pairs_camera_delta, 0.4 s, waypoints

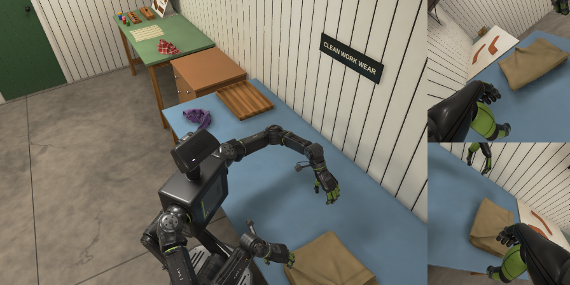R 249 465 1305, 9 73 67, 98 -19 6, 57, tips 15 10 124, 21 83 125, 4 83 125, -13 84 122, -28 85 109. L 498 246 1511, 10 73 67, -50 -55 67, 57, tips 15 -11 124, 21 -83 125, 4 -83 125, -13 -83 122, -28 -85 109. Base. Camera 1419, -9 -74 -67

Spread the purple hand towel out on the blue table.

R: position x=-1 y=-2 z=+1 rotation rx=-0.2 ry=+0.0 rz=+0.0 grip=+1 thumb thumb_x=+0 thumb_y=+0 thumb_z=+0 index index_x=+0 index_y=+0 index_z=+0 middle middle_x=+0 middle_y=+1 middle_z=+0 ring ring_x=+0 ring_y=+0 ring_z=+0 little little_x=+0 little_y=+0 little_z=+0 | L: position x=-1 y=-2 z=+1 rotation rx=-0.2 ry=+0.0 rz=+0.0 grip=+1 thumb thumb_x=+0 thumb_y=+0 thumb_z=+0 index index_x=+0 index_y=+0 index_z=+0 middle middle_x=+0 middle_y=+0 middle_z=+0 ring ring_x=+0 ring_y=+0 ring_z=+0 little little_x=+0 little_y=+0 little_z=+0 | base forward=-37 left=+33 turn_left=+2.1
